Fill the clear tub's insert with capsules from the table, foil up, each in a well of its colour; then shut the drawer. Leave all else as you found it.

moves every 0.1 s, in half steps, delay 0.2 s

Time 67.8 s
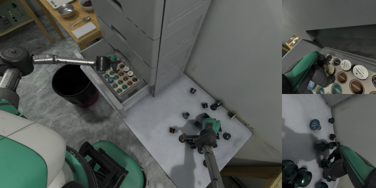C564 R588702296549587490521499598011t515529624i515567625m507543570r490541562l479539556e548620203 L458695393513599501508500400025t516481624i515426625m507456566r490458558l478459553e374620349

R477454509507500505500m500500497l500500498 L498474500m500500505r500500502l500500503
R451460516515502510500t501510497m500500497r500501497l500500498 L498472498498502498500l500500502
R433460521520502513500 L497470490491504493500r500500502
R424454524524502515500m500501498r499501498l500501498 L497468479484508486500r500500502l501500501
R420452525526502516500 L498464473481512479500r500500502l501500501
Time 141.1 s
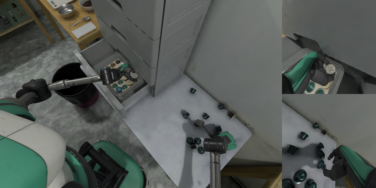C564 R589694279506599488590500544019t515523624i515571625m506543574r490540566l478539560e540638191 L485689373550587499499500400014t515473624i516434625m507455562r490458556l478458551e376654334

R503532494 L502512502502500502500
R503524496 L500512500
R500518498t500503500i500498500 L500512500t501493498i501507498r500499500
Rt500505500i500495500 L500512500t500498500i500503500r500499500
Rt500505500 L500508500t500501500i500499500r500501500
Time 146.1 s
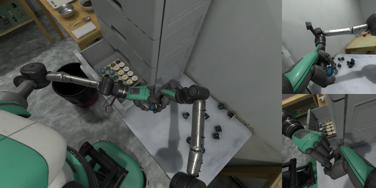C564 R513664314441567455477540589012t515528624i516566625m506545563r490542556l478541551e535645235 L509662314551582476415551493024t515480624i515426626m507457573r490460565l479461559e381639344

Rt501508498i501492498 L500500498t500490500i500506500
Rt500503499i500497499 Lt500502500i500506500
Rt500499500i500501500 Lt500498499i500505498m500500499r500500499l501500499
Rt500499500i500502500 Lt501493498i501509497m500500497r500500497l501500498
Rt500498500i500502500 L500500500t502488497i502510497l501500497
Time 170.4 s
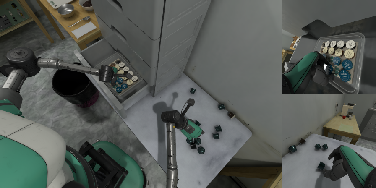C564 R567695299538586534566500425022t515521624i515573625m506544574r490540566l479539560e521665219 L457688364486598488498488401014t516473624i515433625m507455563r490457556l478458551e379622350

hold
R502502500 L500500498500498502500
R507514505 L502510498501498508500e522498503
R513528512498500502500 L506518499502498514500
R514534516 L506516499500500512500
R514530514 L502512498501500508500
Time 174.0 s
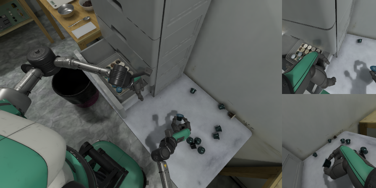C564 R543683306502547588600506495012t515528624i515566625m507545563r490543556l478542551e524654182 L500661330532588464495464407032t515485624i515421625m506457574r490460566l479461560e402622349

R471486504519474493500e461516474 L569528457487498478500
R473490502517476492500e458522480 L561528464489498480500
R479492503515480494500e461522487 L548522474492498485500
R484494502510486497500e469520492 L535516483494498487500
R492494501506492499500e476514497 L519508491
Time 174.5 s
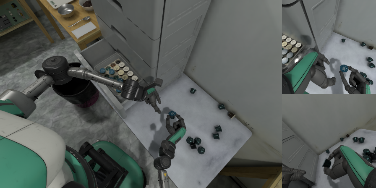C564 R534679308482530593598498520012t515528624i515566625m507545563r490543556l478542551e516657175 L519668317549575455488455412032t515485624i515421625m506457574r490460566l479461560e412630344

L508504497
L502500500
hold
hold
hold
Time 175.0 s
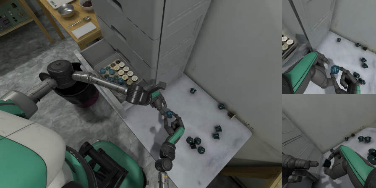C564 R532678308475526593596495527012t515528624i515566625m507545563r490543556l478542551e511660173 L524670315554571454487453413032t515485624i515421625m506457574r490460566l479461560e415633342

L509512495t500498500i500501500
L520524489498500500500t500493500i501506500m500500499r500500499l500500499
L524526487t500498500i500502500m500500501r500500501l500501500
L519520491t500497500i500502500m500500501r500500501
L513512492t500493499i500506499m500500498r500500499l500500499
L507508495t500496500i500505500m500499500r499500500l500499500
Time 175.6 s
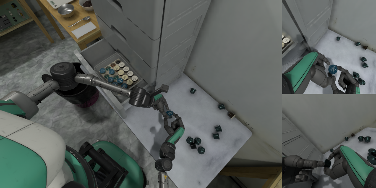C564 R532678308475526593596495527012t515528624i515566625m507545563r490543556l478542551e511660174 L528674313553570453487452413026t515481624i515425625m506457574r490460565l479461559e418634340

Lt500493500i500508500m500500501r500500501
Rt501507498i501493498 Lt500491501i500509501r500500501l500500501
Rt500502499i500498499 Lt500498500i500502500m499500500
Rt500499500i500501500 Lt500495498i501505498m500500497r500500497l501500498
Rt500499500i500501500 Lt501493497i502508497
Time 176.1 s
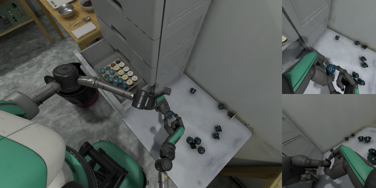C564 R532678308475526593596495527012t515528624i515566625m507545563r490543556l478542551e511660174 L529676312554570453487452413015t515474624i515432626m506457574r490460566l478461560e419635338

Rt500498500i500502500 Lt501493498i501507498m500500497r500500497l501500497
Rt500498500i500502500 Lt501491498i501509498m500500497r500500497l501500497
Rt500495500i500504500m500500502r500499501l500499501 Lm500500497r500500497
Rm500499506r500499502 Lm500500497r500500497l500500498
Ri500503500m500498507r500498506l501498505 Lm500500497r500500497l500500498
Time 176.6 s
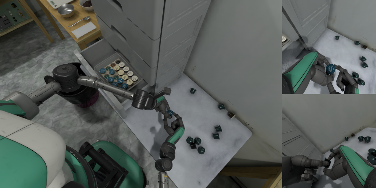C564 R532678308475526593596495527016t515526624i515568625m507545563r490543556l478542551e511660174 L529676312554570453487452413013t515473623i516433625m506456571r490460563l479461557e419635338

Rm500499507r500499504l501499503
Rm500500505l501499505 Lm500500497r500499497l500499498
Rr500498503l500499504
Rr500498503
Rr500499503 Lm500499498r499499499l500499499
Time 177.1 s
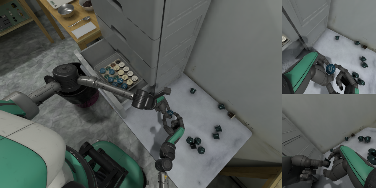C564 R532678308475526593596495527021t515521624i515573625m507543572r490541561l479540555e511660174 L529676312554570453487452413013t515473623i516433625m506456566r490460558l479460553e419635338

Rm500500501l501500501
R501498492 L495494503
R504494484r500501501e486500486 L491488507r500498499l500499499
R506492475r500501501 L484480514
R509490467500500498500r500501501 L477474517500502498500e477484517
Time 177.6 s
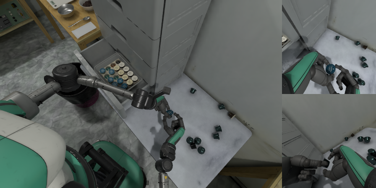C564 R532678307475526593596495527022t515521624i515573625m507543574r490539565l479539559e511659173 L529675312554570453487452413014t515473623i516433625m506455563r490458557l478459551e419635339

R512496473491498495500 L463472521505510497500
R514502486481496491500 L447474521511520495500
R515506492475496489500 L434476527513528496500t502491498
R517508492470494486500 L429474531515532494500t502490498i501509498
R517508490468494483500 L428470537517534494500
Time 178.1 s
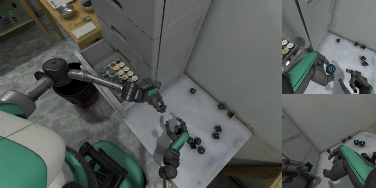C564 R535677301475535590595493529022t515521624i515573625m507543574r490540566l479539559e514652168 L519669317551571452477457413013t515473624i516433625m506455563r490457556l478458551e410632344

R518506488468494483500 L430470539517534494500e411470518
R518508488468494485500 L435474544515534494500e414470512
R519508491468494485500 L439478548515534494500e419474505
R519508491468494483500 L442484553515534494500
R517508490468494483500 L446488555515534494500
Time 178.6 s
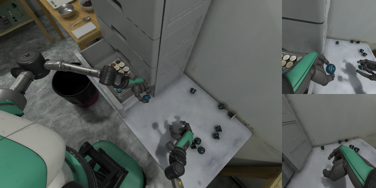C564 R540680298477560576593490536022t515521624i515573625m507543574r490540566l479539559e532632171 L502662327541576449451471418013t516472624i516433625m506455563r490457556l478458551e387626349

R517510490468494483500 L448498553515534494500
R517510492468494483500 L450506554517534494500
R517510492468494485500 L450514554517534494500
R517510492468494485500 L452522554515536494500
R517510492468494483500 L452532552515536496500
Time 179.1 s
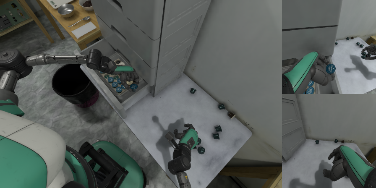C564 R545684294485584551589489544022t515521624i515573625m507543574r490540566l479539559e536627175 L486661342528582450424487436013t516472624i516433625m506455563r490457556l478458551e369622348

R517510492468492483500 L455536550517534494500
R515510492468492485500 L455538548517534494500
R515512492468494485500 L455540550515534494500t500491498i501510498
R517512492468494483500 L455542550515534494500
R517512494468494483500 L455542550517534494500e500508498
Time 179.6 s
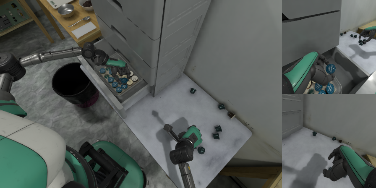C564 R550688291495597523584492553022t515521624i515573625m507543574r490540566l479539559e538632180 L473670356517588455407498462013t516472624i516433625m506455563r490457556l478458551e362624345

R517512494468494483500 L457542551517536494500
R515512492468494483500 L461540551517534496500
R515514492472494486500 L467542548515532496500
R513512494476496487500 L472540545513530496500
R511508495479496489500 L481532538510524497500
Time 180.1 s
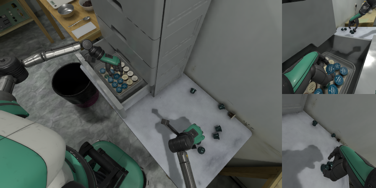C564 R555691287509599494580497560022t515521624i515573625m507543574r490540566l479539559e538639189 L461682370509593463400506493013t516472624i516433625m506455563r490457556l478458551e362628344

R508506497485498492500 L486524528508518499500
R504504499491498495500 L494514515504510499500
L497504506
R500498498500500500500 L500500500502500500500
hold
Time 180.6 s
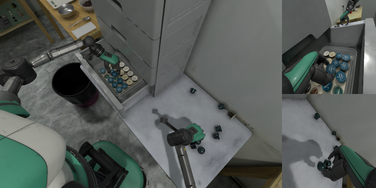C564 R558693286516597480578500562022t515521624i515573625m507543574r490540566l479539559e538643195 L457689378505595468401509510013t516472624i516433625m506455563r490457556l478458551e369631345

R500500500
hold
hold
hold
R503516496 L498508500502494498500
R505534493 L498518500505488497500
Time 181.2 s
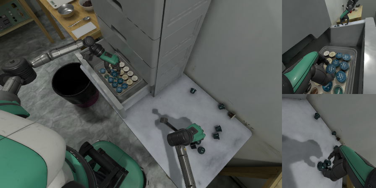C564 R558693286516597480579500562022t515521624i515573625m507543574r490540566l479539559e538643195 L457689378505595469401509510013t516472624i516433625m506455563r490457556l478458551e369631345

R505538493 L498518500505488497500
R507534493 L498510502505492497500
R505526495 L500508500
R503520496t500502500i500498500 L500512500t500493498i501507498
Rt500507500i500493500 L500512500t500498500i500502500
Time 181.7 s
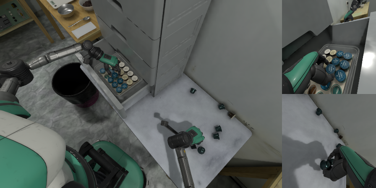C564 R559701284516597480579500562022t515521624i515573625m507543574r490540566l479539559e537644194 L457692378510596473401511503013t516472624i516433625m506455563r490457556l478458551e365632344

Rt500505500 L500510502t500501500i500499500
Rt500504500m500500499r500500499 Lt500501500i500499500
R500500498t500499500i500499500m500501500r499500500 Lt500501500i500498500
Rt499500500i500498500 Lt500502500i500498500
R500498500t500504499i501494499m500500499r500500499l500501499 Lt500506500i500495500m500500502r500501501l500501501
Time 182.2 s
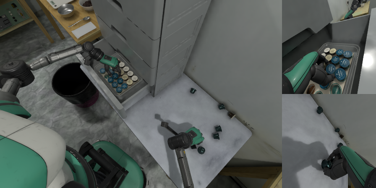C564 R559703284516597480579500562014t515526624i515567625m507543574r490540565l479539559e537644193 L457695379510596473401511503016t516474624i515431625m506455563r490457556l478458551e366633344

R500488500t501509498i502490498m500500497r500500497l500500497 L500498498t500506500i500495500m500501506r500501502l501503503
R500476500t501510497i501490497l501500497 L500494500t500505500i500496500m500500506r500502506l501503504
R500464500498502500500t501511497i501490497m500500497r500500497l501500497 L500488500m500500506r500501504l501501505
R498458502500500500500t501511498m500500497r500500497e510482501 L498484500i500499500m500500505r500501506l500500503
R482460512508498503500m500500497l500500498 L498478500m500501504r500501505l500500502
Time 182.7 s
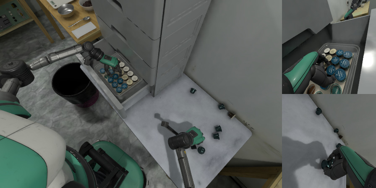C564 R560700284516597480579500562012t515527624i515565625m507544571r490540563l479539557e537644193 L457694379510596473401511503025t516481624i515425625m506456569r490459560l479461554e366633344

R463466521517494508500m500500497r500501497l500500498 L498474498498498502500r500501503l500500502
R445466531522492513500 L499474492490494503500m500500501r500500502
R439462534526490514500m500500497r500501497l500501498 L500472486481488503500l501500502
R434460537528488514500 L502470482475484505500m500500501e492484503
R434460537528488516500m500500497r500501498l500501498 L503466480471482504500
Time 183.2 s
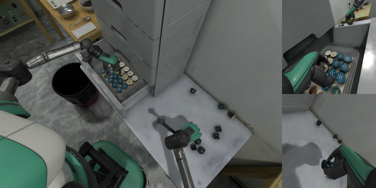C564 R551690290510599493576497565012t515527624i515565625m507544567r490541559l479539553e538641192 L457688377510594469400510499026t516481624i515425625m506457574r490460566l478461558e364631344

R434462537530490516500 L503464480469480506500
R436462540530490514500 L505464480469480506500
R434462539528490514500m500501499r500501499l500501499 L507464479469480506500
R434462539528488516500e495510505 L507464481469480504500
R434462539530488516500e493512505 L507466481469480504500
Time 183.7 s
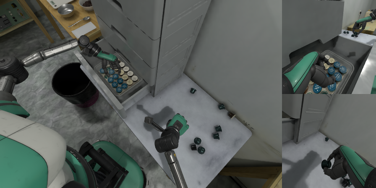C564 R533680301497598520570488570012t515527624i515565625m507544563r490542556l478541551e537642191 L458678371513584447402502480026t516481624i515425625m506457574r490460566l479461559e362628344

R434464539530490514500e491520509 L505466480471480506500
R434464539530490514500 L505466480471482506500
R434464539528488514500 L505466480469482506500t500504500i500497500
R434464539528488516500 L507468481469480506500i500496500
R434464539530490516500 L507468479469480506500
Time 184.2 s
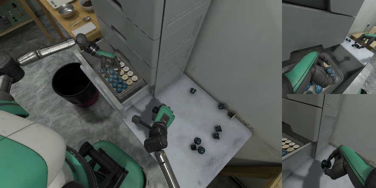C564 R514670313481588545565477572012t515527624i515565625m507545563r490542556l478542550e535647194 L460668365521567429408489463026t516482624i515425625m506457574r490460566l479461559e359626344

R436464540530490514500 L505468478469480506500
R436466540530490514500 L505466478469480504500
R436466542530490514500 L505468478469480504500
R434466541530488514500e463540531 L505468478469480506500
R434466541528488514500e461538535 L505468478469482506500
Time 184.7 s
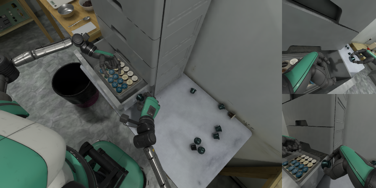C564 R496660325465569563562466571012t515527624i515565625m507545563r490542556l478542550e528658200 L462659359533546417417473452031t516485624i515421625m506457574r490460566l479461559e356624342

R436468540528490514500e453540536 L505468478471482506500
R440472536526492514500e451538534 L505470480473482504500
R447474533524492513500e453532530 L502474482475484505500
R458478527519492509500e460526525 L502478484479486503500
R469484520513494506500e467518518 L504484488486490502500
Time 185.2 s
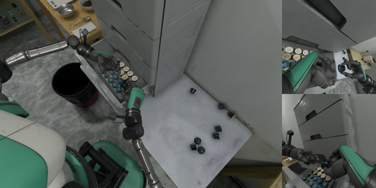C564 R479651337452547574560456567012t515527624i515565625m507545563r490542556l478542550e517669209 L464650354546525415427455448031t516485624i515421625m506457574r490460566l479461559e351621340

R484492510507498505500e481510509 L503492492492496501500
R494496503504500503500 L500496498496498499500
hold
R500498500 L500498500
hold
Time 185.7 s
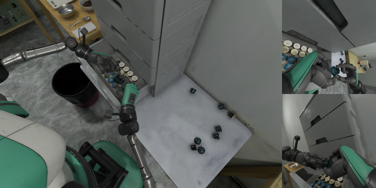C564 R473648340447538576560453565012t515527624i515565625m507545563r490542556l478542550e510673214 L464647352551518416431449448031t516485624i515421625m506457574r490460566l479461559e348620339

hold
L510502487t500498500i500501500
L520502472t500494500i500506500m500500499r500500499l500500499
L520502469t500498500i500502500m500499500r500500499l500500501
L517502476t500497500i500502500l500500501
L512502484t500493499i501506499m500500498r500500498l500500499
L507502491t500496500i500505500m500501500r500500501l501500500
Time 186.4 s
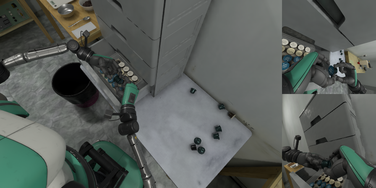C564 R473647341447538576560453565012t515527624i515565625m507545563r490542556l478542550e510673214 L468647347551518416431449448026t516481624i515425625m506457574r490460566l479461559e349620340

L503500494t499493500i499509500m500500501r500500501l500500501
Rt500508498i501493498 Lt499492501i499510501m500500501l500500501
Rt500503499i500498499 Lt500499500i500502500
Rt500499500i500501500 Lt500497499i501505498m500500498r500500498l500500498
Rt500499500i500501500 Lt501492498i502509497m500500497r500500497l501500497
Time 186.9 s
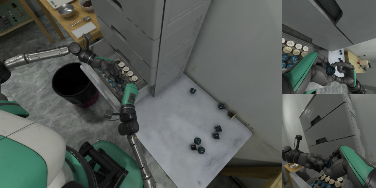C564 R473647341447538576560453565013t515527624i515565625m507545563r490542556l478542550e510673214 L469648345551517416431449448015t515474624i515432626m506457574r490460566l479461560e350621340

Rt500498500i500502500 L500500500m500500497r500500497
Rt500498500i500502500 Lt500490498i501510498m500500497r500500497l501499497
Rt500496500i500504500m500500502r500499502l500499501 Lm500500497r500500497
Ri500504500m500499506r500497503l501497503 Lt501490498i501510498m500500497r500500497l500500498
Rm500498507r500499506l500499504 Lm500500497r500500497l500500498
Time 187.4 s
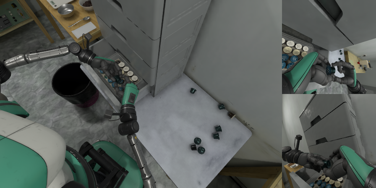C564 R473647341447538576560453565017t515525624i515568625m507545563r490542556l478542550e510673214 L469648345551518416431449448013t515473624i516434625m507456571r490460562l479461556e350621340

Ri500502500m499499507r500499504l501499503 Lm500500497l500500498
Rm499500505l501500505 Li501511497m500500497r500499497l500499498
Rm500501504r500500502
Rr500500502l500500503 Lm500499498l500499498
Rm500500501r500500502l500500502 Lm500499498r499499499
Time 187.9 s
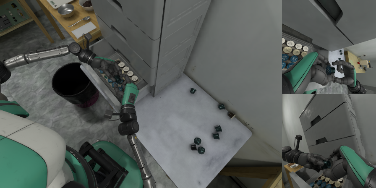C564 R473647341447538576560453565021t515521624i515572625m506543572r490540561l479539556e510673214 L469648345551517416431449448013t515472624i515434625m507456566r490460558l479460553e350621340

Rr500500502
R503496494r500500502 L495498505
R508492487 L492496513r500498499l500499500
R515490478 L485494524
R522490471498500498500t500497500i500503500 L482494530502500502500
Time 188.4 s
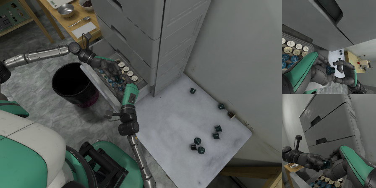C564 R474647340447538576560453565022t515521624i515573625m506543574r490540565l479539559e510673213 L469647346551517416431449448013t515473624i515434625m507455563r490458556l478459551e350621340

R528500470495500489500 L482502526507500509500
R536514471491498479500 L487510520512498514500
R543526468488498472500 L488518516515498520500
R547530464486498468500 L488520516517498523500
R550532462485496466500e564432460 L485522518519496525500
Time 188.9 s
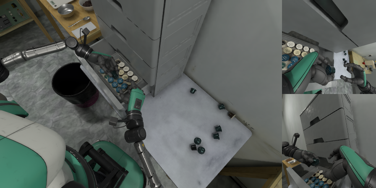C564 R481648332451547574554450568026t515519624i515576625m506543574r490540565l479539559e519667206 L465649352550526417436447445013t515473624i515434625m507455563r490457556l478458551e349619340

R550530462485496466500e560426462 L485522520521496525500
R550530462485498466500 L485522520521498525500
R548532462485498466500 L485522518521498525500
R548534462485498464500 L485522518521496525500e505488505
R547532464485496464500 L487522518521496523500e505488505
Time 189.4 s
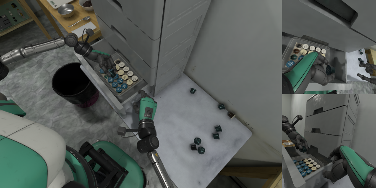C564 R495657321468569565536446576026t515519624i515576625m506543574r490540565l479539559e533651195 L461656358543551425450445433013t515473624i515434625m507455563r490457556l478458551e350617340

R547532464485496466500 L487522518519496525500
R548534462485498466500 L487524518519496525500
R548534462485498466500 L487524518521498525500
R548534462485498466500 L485524518521498525500
R548534462485498466500 L486524516521496525500
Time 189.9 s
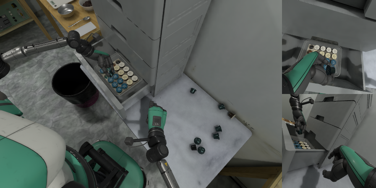C564 R509667311492584553517449584026t515519624i515576625m506543574r490540565l479539559e539636186 L456663364532572438464448422013t515473624i515434625m507455563r490457556l478458551e352615342

R546534462485498466500 L488524516519496525500
R546534462485498466500 L487524518519498525500
R546534462485498466500 L487526518521498525500
R546536462485498466500 L487526518521496525500
R544536462485498464500 L488526516521496525500
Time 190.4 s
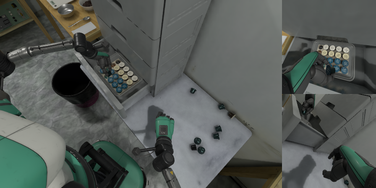C564 R522676300519589541500459591026t515519624i515576625m506543574r490540565l479539559e539626180 L452670369515587453478457413013t515473624i515434625m507455563r490457556l478458551e357615344

R544536460485498464500 L487526518519496525500
R546536460485500466500 L488528516519496525500e525502509
R546536460485500466500 L488526516521498523500e527498510
R544536460485498466500 L487528518521498523500
R544536460485498466500 L488530516521496525500
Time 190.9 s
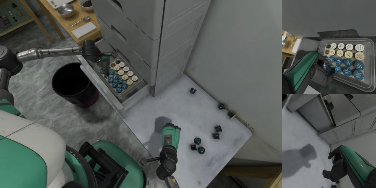C564 R536686289547583529487474596026t515519624i515576625m506543574r490540565l479539559e539621176 L448678375495595470489470405013t515473624i515434625m507455563r490457556l478458551e363616347

R544536460485498466500 L488530514519496525500
R541534463486498468500 L490528513517498523500
R539532467488500470500 L490526511516498518500
R530526474491500477500 L493520507512498514500
R521518481492500483500 L493516505509498511500
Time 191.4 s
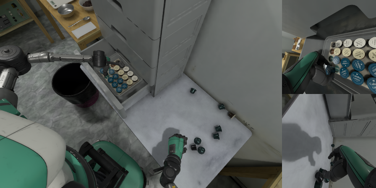C564 R548695278571568519480493598026t515519624i515576625m506543574r490540565l479539559e538619174 L444686379475596486496485401013t515473624i515434625m507455563r490457556l478458551e371618349

R512510489 L496510501505498507500
R505504495499500496500
hold
L500500500
hold
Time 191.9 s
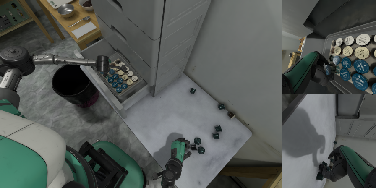C564 R553698274578561516480500598026t515519624i515576625m506543574r490540565l479539559e537621174 L443689380469595491499490400013t515473624i515434625m507455563r490457556l478458551e374620349

hold
R514510502500506502500 L500508500504500499500
R530520504498512502500 L502516498506502497500
R534524503498514500500 L502514498
R530520502500512500500 L502510500504500499500
R522514503500510500500 L502512500
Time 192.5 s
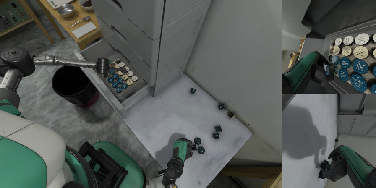C564 R557701274578561511485500599026t515519624i515576625m506543574r490540565l479539559e537623175 L443691380470595494498493400013t515473624i515434625m507455563r490457556l478458551e374621349

R516510502500506500500t500503500i500498500 L500514498t500492498i501507498
R508504501t500509500i500493500 L500512500t500497499i500503499
Rt500512500i500489500 L500510500t500501500i500499500
Rt500510500i500489500 L500506500t500501500i500499500
R500500500t500501500i500498500 Lt500502500i500499500
